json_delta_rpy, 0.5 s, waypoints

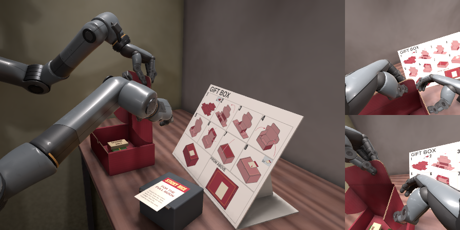R 656 -132 183, -1 80 -60, 100 2 1, 52, tips 16 12 123, 27 81 124, 6 81 124, -16 81 121. L 670 -78 286, 0 -34 -94, -100 -2 0, 0, tips 17 -39 123, 24 -52 125, 6 -52 124, -13 -52 121. Base. Camera 336 -851 429, 47 83 -29, 87 -49 2

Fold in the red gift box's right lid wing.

{"right": {"position": {"x": 1.2, "y": 12.9, "z": -0.3}, "rotation": {"roll": 4.8, "pitch": 0.1, "yaw": 0.1}, "grip": 0.54, "thumb": {"thumb_x": 1.9, "thumb_y": 0.6, "thumb_z": 0.1}, "index": {"index_x": 0.0, "index_y": -3.0, "index_z": 0.0}, "middle": {"middle_x": 0.0, "middle_y": -2.0, "middle_z": 0.0}, "ring": {"ring_x": 0.0, "ring_y": -3.0, "ring_z": 0.0}}, "left": {"position": {"x": 0.2, "y": -0.1, "z": -4.2}, "rotation": {"roll": 0.1, "pitch": 0.3, "yaw": 0.1}, "thumb": {"thumb_x": 8.3, "thumb_y": -39.0, "thumb_z": -23.1}, "index": {"index_x": -2.0, "index_y": 24.9, "index_z": -13.2}, "middle": {"middle_x": 0.0, "middle_y": 10.5, "middle_z": -5.3}, "ring": {"ring_x": 0.9, "ring_y": 6.5, "ring_z": -2.9}}}
